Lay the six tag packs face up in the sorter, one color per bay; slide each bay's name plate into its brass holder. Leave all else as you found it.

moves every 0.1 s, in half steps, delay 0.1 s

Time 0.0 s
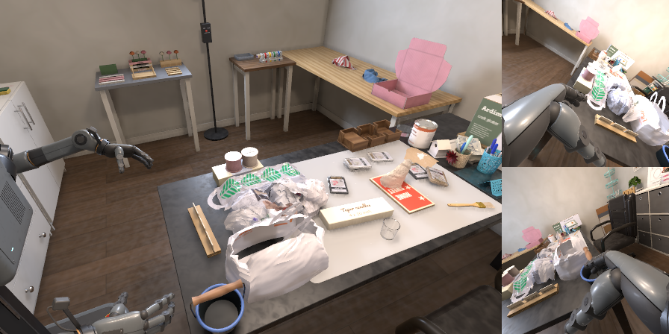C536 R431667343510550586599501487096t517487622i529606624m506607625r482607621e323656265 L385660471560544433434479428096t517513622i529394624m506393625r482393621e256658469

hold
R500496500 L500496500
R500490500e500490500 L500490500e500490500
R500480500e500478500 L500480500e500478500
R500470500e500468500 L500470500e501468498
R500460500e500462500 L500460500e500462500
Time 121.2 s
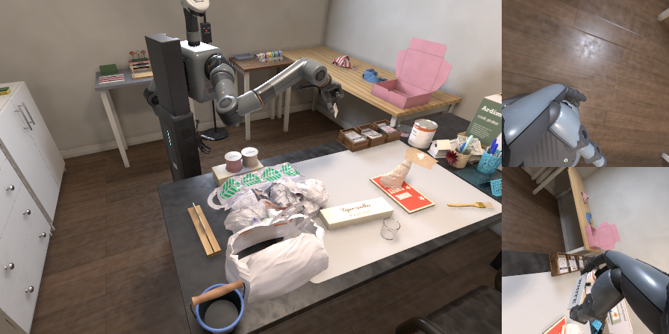C536 R592628535544589485549490586043t517506624i527586625m506544570r487541562e477618504 L429769688590541487536411473096t517513622i529394623m506393625r482393621e356658645

B557500500
B552500500
B547500500
B542500500
B536500500
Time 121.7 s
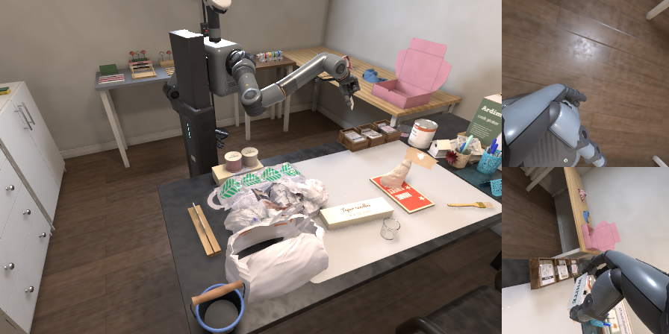C536 R616628555544589485549490586043t517506624i527586625m506544570r487541562e504618525 L453769707590541487536411473096t517513622i529394623m506393625r482393621e383658666

B530500500
B524500500
B517500500
B511500500
hold
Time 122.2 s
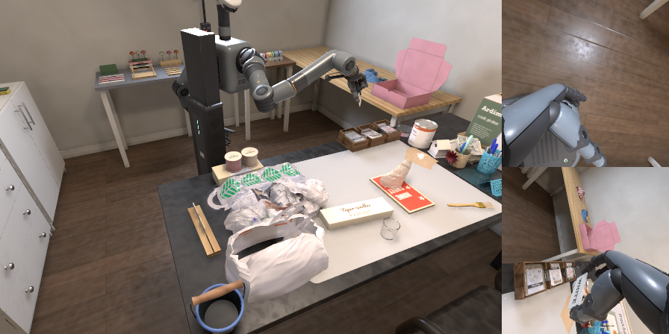C536 R625628562544589485549490586043t517506624i527586625m506544570r487541562e513618532 L462769715590541487536411473096t517513622i529394623m506393625r482393621e391658673

hold
hold
E508498
E531491
E560483
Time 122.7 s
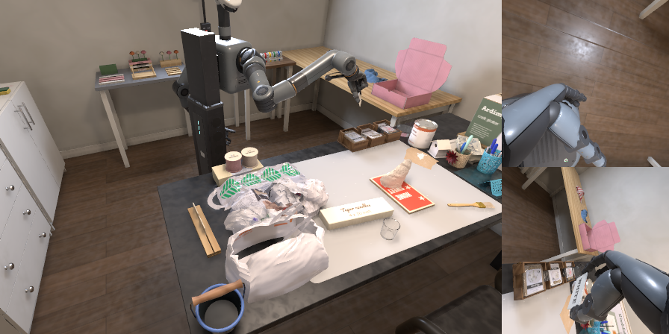C536 R625628562544589485549490586043t517506624i527586625m506544570r487541562e513618533 L462769715590541487536411472096t517513622i529394623m506393625r482393621e392658673

E578477
E575478
E552485
hold
hold
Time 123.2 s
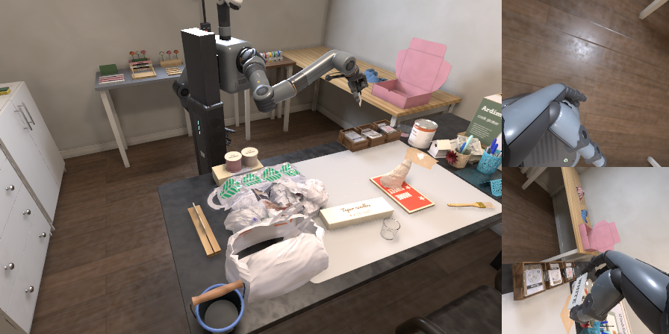C536 R625628562544589485549490586043t517506624i527586625m506544570r487541562e513618533 L462769715590541487536411473096t517513622i529394623m506393625r482393621e392658673

hold
hold
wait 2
R510514516504506505500
R521532535510514509500
R537554555515522514500
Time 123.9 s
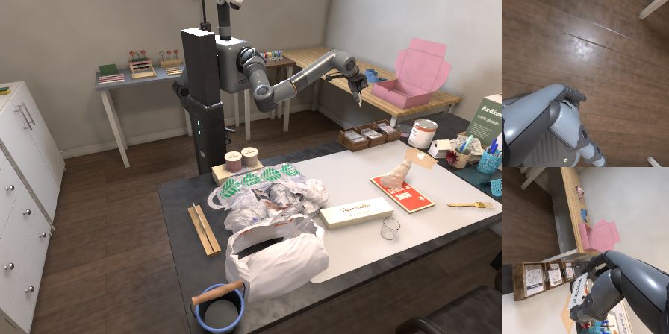C536 R626629563542589486551489586043t517506624i527586625m506544570r487541562e514618533 L462769715590541487536411472096t517513622i529394623m506393625r482393621e392658673

R547570570519530519500
R549576576519532519500
R547578579515534514500
R548578581508536506500
R546578581499536496500
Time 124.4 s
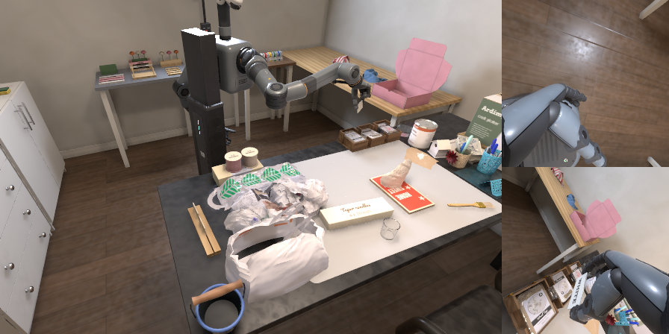C536 R637647582525597492573487567043t517506624i527586625m506544570r487541562e527616535 L462769715590541487536411473096t517513622i529394623m506393625r482393621e392658673

R545580584486538486500
R544580582475540479500e575544554
R546580581472540474500e578574574
R545578577472536474500
R536574559477528478500
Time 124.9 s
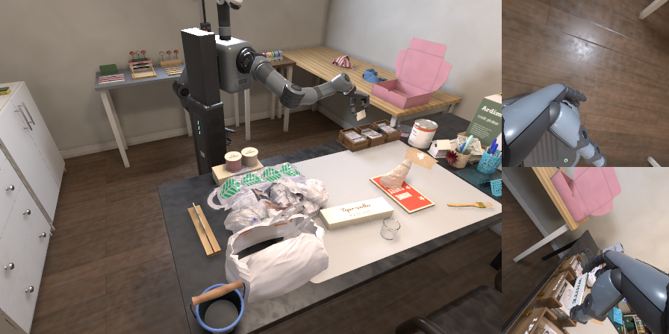C536 R649669602528591469591485539043t517506624i527586625m506544570r487541562e546624548 L462769715590541487536411472096t517513622i529394623m506393625r482393621e392658673

R524566536485518486500
R512550510493508492500
R505532496
R500516494
hold
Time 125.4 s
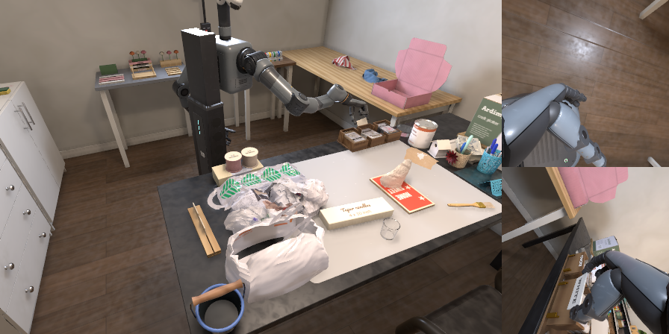C536 R656684610532583454594479527043t517506624i527586625m506544570r487541562e553638562 L462769715590541487536411473096t517513622i529394623m506393625r482393621e392658673

hold
R501500502
hold
R499506496499502503500
R499512492499504504500
R501510491499504503500
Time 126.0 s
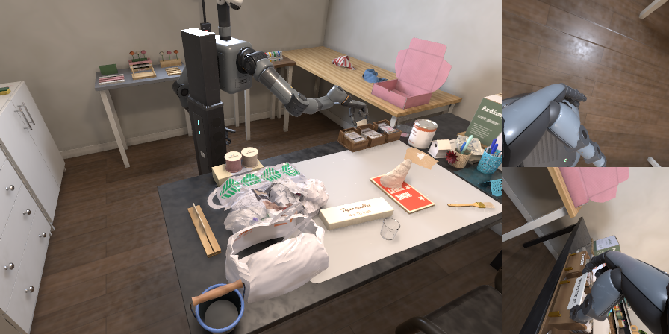C536 R655685609531583454594480527043t517506624i527586625m506544570r487541562e553638562 L462769715590541487536411473096t517513622i529394623m506393625r482393621e392658673

R502504493
R502500493
hold
hold
hold
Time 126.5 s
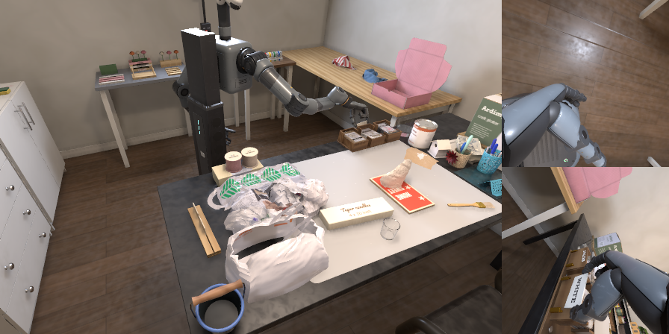C536 R656687608529583453595481525043t517506624i527586625m506544570r487541562e553639563 L462769715590541487536411473096t517513622i529394623m506393625r482393621e392658673

R499506498
R499510498
R499510498501500502500
R497506499
R495502498
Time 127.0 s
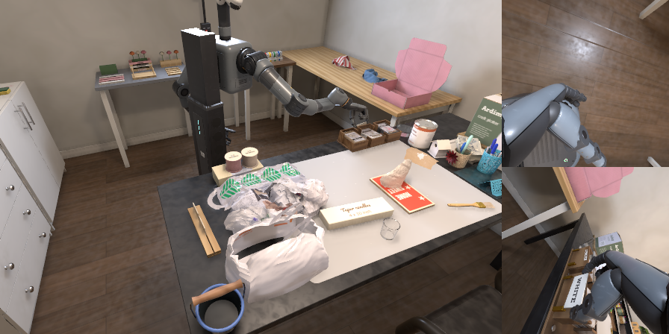C536 R656688607529584453595482525043t517506624i527586625m506544570r487541562e552639563 L462769715590541487536411473096t517513622i529394623m506393625r482393621e392658673

R493502498498500501500
R497502499496500506500
R502504499496500512500
R506504500495500515500
R507506502495500515500
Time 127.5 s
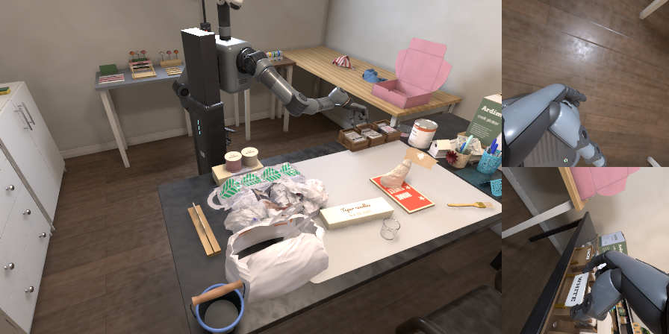C536 R655689607524584451596487526042t517507624i527588624m506544570r487541562e553639563 L462769715590541487536411473096t517513622i529394623m506393625r482393621e392658673

R507506502496500512500
R505504502496500508500
hold
hold
R500500500
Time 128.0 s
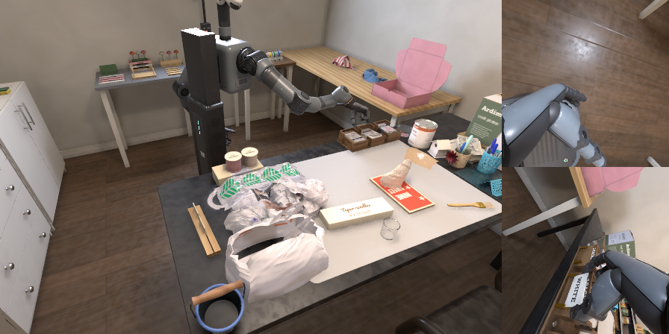C536 R656690607518584448596496526042t517507624i527587625m506544570r487541562e556638567 L462769715590541487536411473096t517513622i529394623m506393625r482393621e392658673

hold
Rt500502500i500496501
Rt500501500i500499500
Rt500499500i500501500
R500502500t500499500
Rt500498500i500502500
Rt500497500i500503500
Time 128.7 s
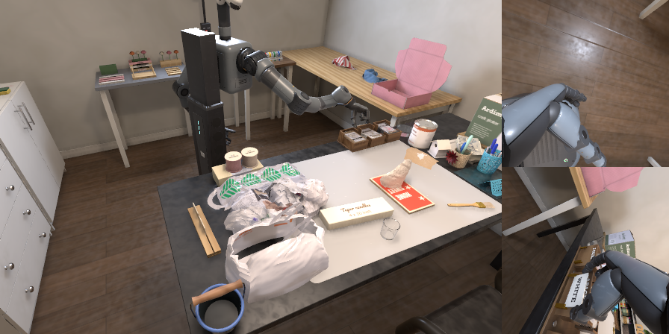C536 R656690607518584448596495526044t517505624i527588625m506544570r487541562e556638567 L462769715590541487536411473096t517513622i529394623m506393625r482393621e392658673

Rt500495500i500506500m500500501r500500501
Ri500504500m500500503r500499503
Rt500497500r500499504
Rt500498500m500500503
Rm500500502r500500502
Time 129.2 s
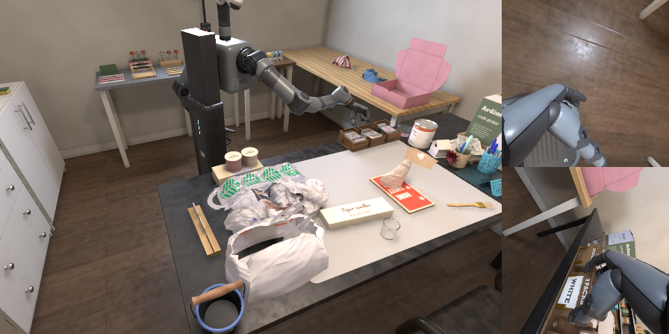C536 R656690607518584448596495526052t516500624i528593625m506544573r487540565e556638567 L462769715590541487536411473096t517513622i529394623m506393625r482393621e392658673

hold
R500498500m500500501
R501490502
R499480503499502503500
R492472501499504504500e507484495
R484470497499504504500
R469478490499504504500
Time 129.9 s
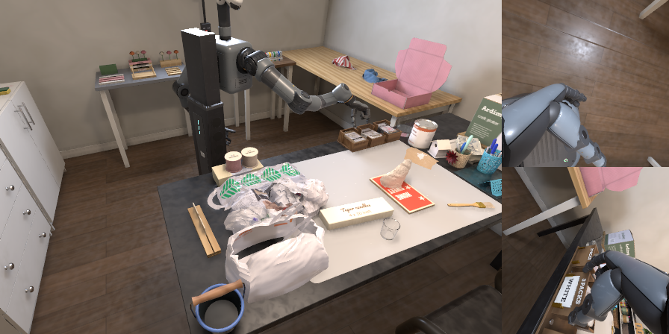C536 R656687608516584448597497525052t516500624i528593625m506544575r487540566e557637566 L462769715590541487536411473096t517513622i529394623m506393625r482393621e392658673

R457490481498504505500
R460504483498504505500
R474512488499504504500
R488518496
R495520498
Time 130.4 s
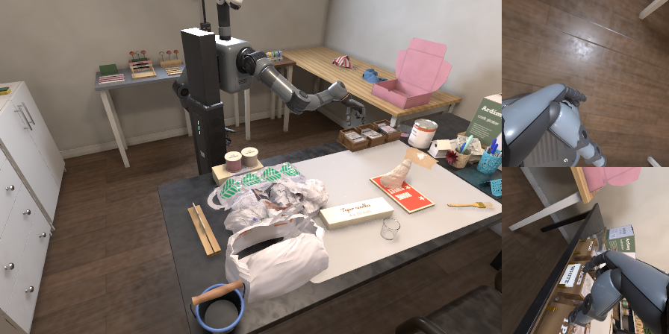C536 R646686604511584447598501522052t516500624i528593625m506544575r487540566e553635561 L462769715590541487536411473096t517513622i529394623m506393625r482393621e392658673

R499518498
R500514500
R500510500
R499502503
R496478508
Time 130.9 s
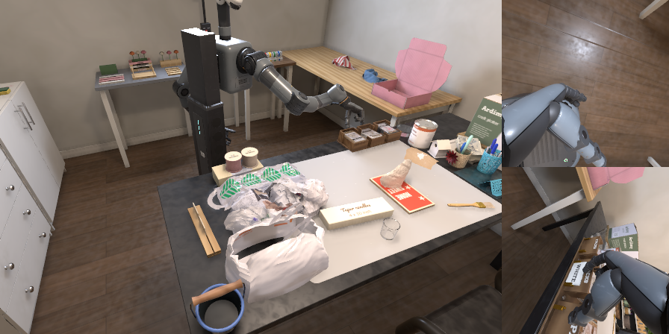C536 R646689604510584447598502522052t516500624i528593625m506544575r487540566e553636561 L462769715590541487536411473096t517513622i529394623m506393625r482393621e392658673

R489450510503496501500
R472426493508486504500
R454410467513472508500
R444406450517464511500
R442408444517460511500
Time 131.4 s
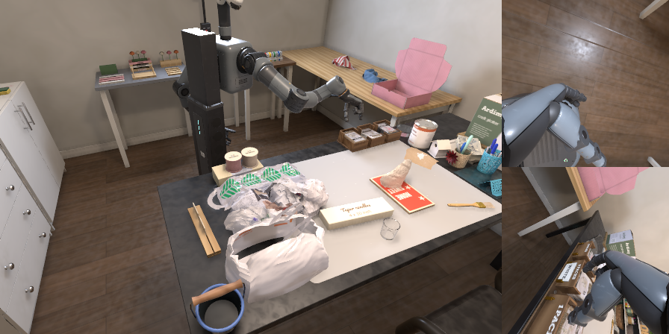C536 R641675602514587453595503532052t516500624i528593625m506544575r487540566e548628551 L462769715590541487536411473096t517513622i529394623m506393625r482393621e392658673

R440408441519456512500
R441406436519456512500
R441406432519458512500
R441406430519458512500e432512482
R444410433519458512500
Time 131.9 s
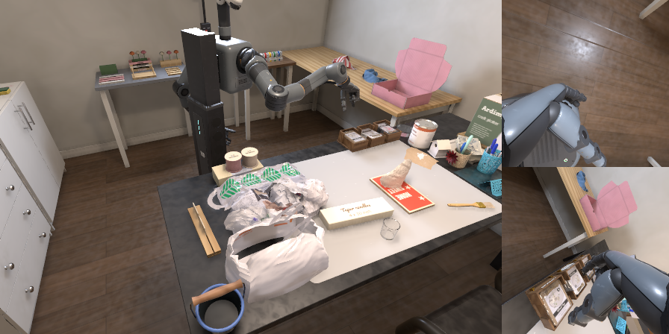C536 R625650586520595475575502566052t516500624i528593625m506544575r487540566e523619535 L462769715590541487536411473096t517513622i529394623m506393625r482393621e392658673

R449418440519462510500
R460438455514470510500
R475460471509480507500
R488478485506490504500
hold
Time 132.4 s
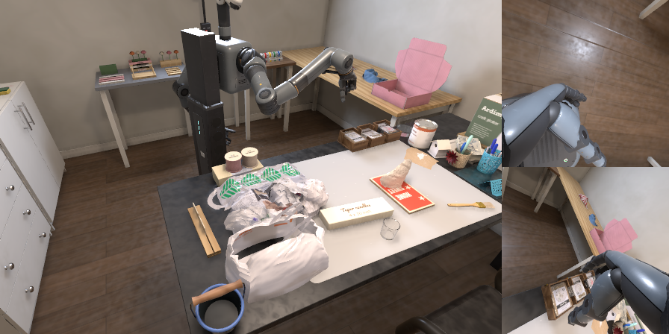C536 R613632573518598494551496586052t516500624i528593625m506544575r487540566e517622534 L462769715590541487536411473096t517513622i529394623m506393625r482393621e392658673

hold
hold
hold
B498500500
B492500500
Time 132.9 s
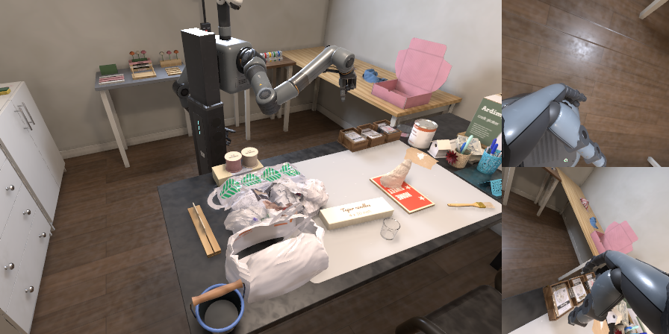C536 R612631573517598496550495586052t516500624i528593625m506544575r487540566e517622534 L462769715590541487536411473096t517513622i529394623m506393625r482393621e392658673

B485500500
B478500500
B471500499
B465500499
B459500499
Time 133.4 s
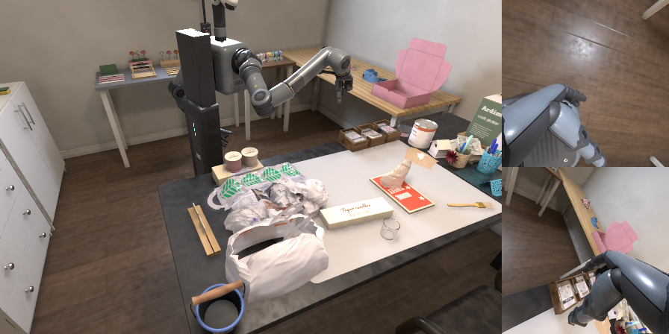C536 R605631567517598496550495586052t516500624i528593625m506544575r487540566e510622529 L455769709590541487536411473096t517513622i529394623m506393625r482393621e385658668

B454500499
B449500499
B444500499
B439500499
B437500499
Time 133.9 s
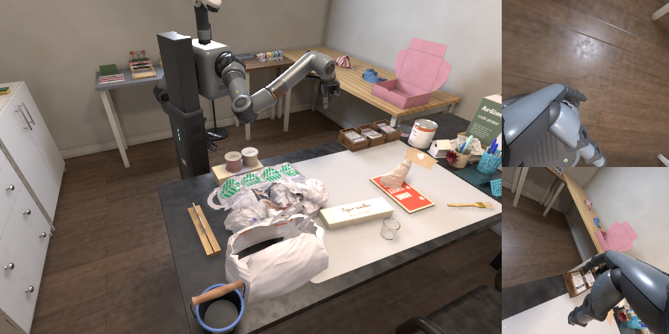C536 R585631550517598495550495586052t516500624i528593625m506544575r487540566e489622512 L435769693590541486536411472096t517513622i529394623m506393625r482393621e365658652

B433500499
B431500499
B429500499
B428500499
B428500499
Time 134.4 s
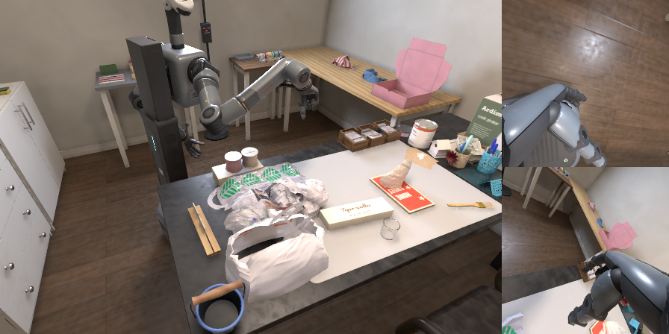C536 R555631527517598495551495586052t516500624i528593625m506544575r487540566e460622489 L406769670590541486536411472096t517513622i529394623m506393625r482393621e336658629

B428500499
B427500499
B429500500
B431500499
B433500499
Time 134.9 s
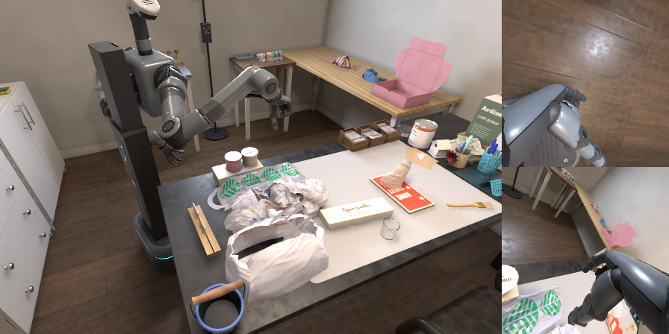C536 R524631502517598496551495586052t516500624i528593625m506544575r487540566e429622465 L375769646590541486536411472096t517513622i529394623m506393625r482393621e305658605

B436500499
B440500499
R500500500 B445500499
B449500500
B454500500
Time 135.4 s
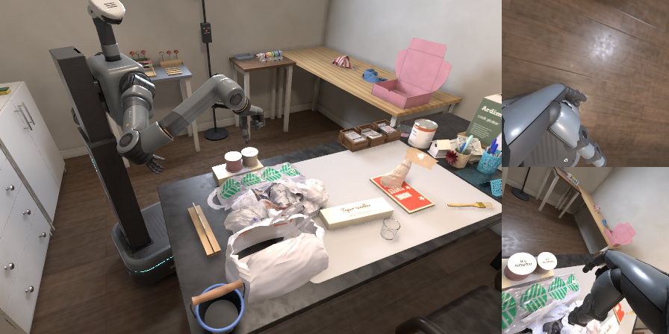C536 R497631481517598496551495586052t516500624i528593625m506544575r487540566e401622444 L349769625590541486536411472096t517513622i529394623m506393625r482393621e278658585

B459500500
B465500499
B471500499
B478500500
B485500500
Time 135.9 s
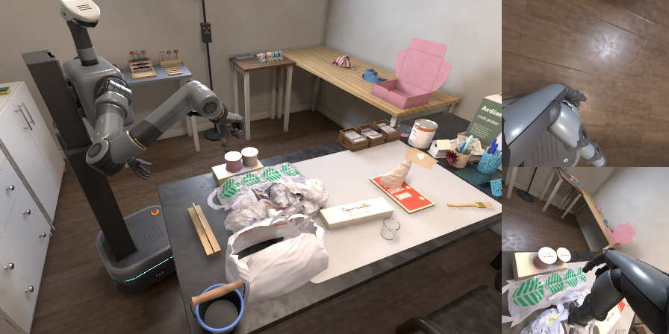C536 R480631468517598496551495586052t516500624i528593625m506544575r487540566e385622431 L332768612590541486536411472096t517513622i529394623m506393625r482393621e262658572

B491500500
hold
hold
hold
hold
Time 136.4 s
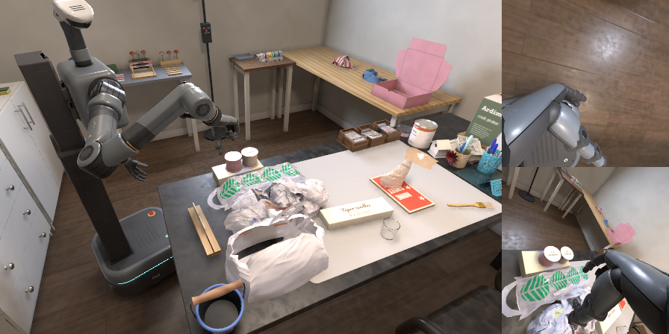C536 R477631465517598495551495586052t516500624i528593625m506544575r487540566e381622428 L329769610590541485536411472096t517513622i529394623m506393625r482393621e258658569

hold
R493516481498492501500
R490534461496484501500
R483556438493474505500
R478572419492466507500
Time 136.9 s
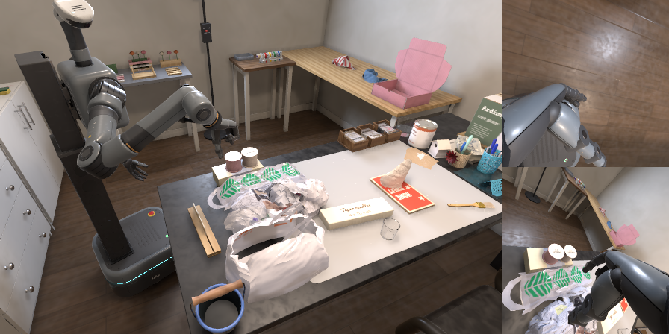C536 R476634461517598495546497589052t516500624i528593625m506544575r487540566e380623429 L329769610590541485536411472096t517513622i529394623m506393625r482393621e258658569

R474580414492462507500
R471580417494460507500
R463584429494458507500
R454586445498456507500
R444592459502454510500e494504500
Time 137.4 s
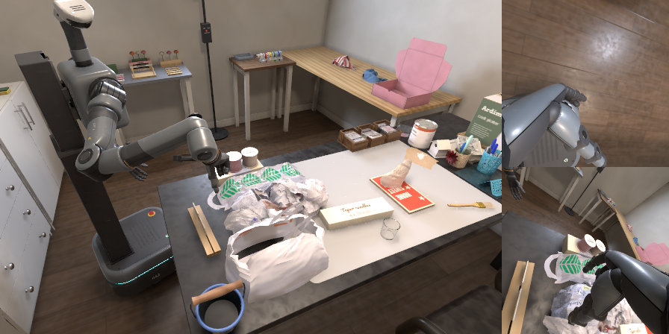C536 R468656440514599494512504599052t516500624i528593625m506544575r487540566e378626429 L329769610590541485536411472096t517513622i529394623m506393625r482393621e258658569

R439594469505454513500
R445592478507458512500
R453586483506464511500e506492498
R473566491502478506500e507486495
R490544495e504496499
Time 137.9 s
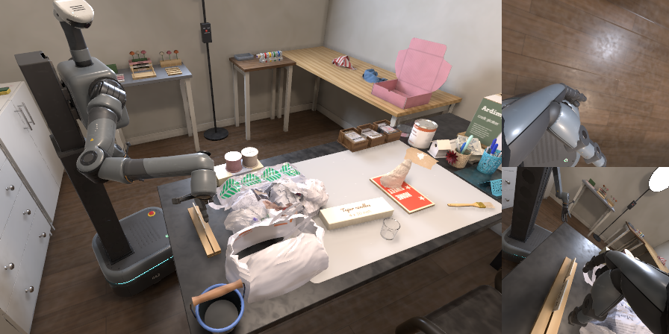C536 R453681432505600503473499596052t516500624i528593625m506544575r487540566e377627430 L329769610590541485536411472096t517513622i529394623m506393625r482393621e258658569

R498520501
hold
hold
hold
hold
R505512496
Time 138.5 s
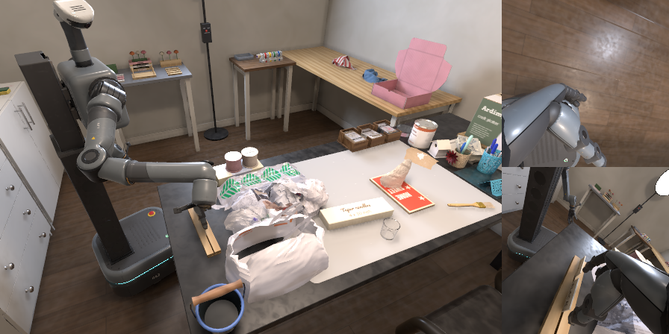C536 R452687432504600503469499595052t516500624i528593625m506544575r487540566e378627429 L329769610590541485536411472096t517513622i529394623m506393625r482393621e258658569

R505524492
R504526494
R501522497
R499514498
R499506498
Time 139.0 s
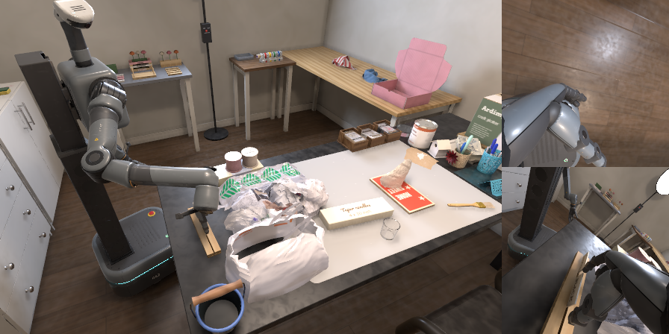C536 R453692431504600503469498595052t516500624i528593625m506544575r487540566e380629430 L329769610590541485536411472096t517513622i529394623m506393625r482393621e258658569

R504504494
R507502491
R502502495
R499506503
R497512503
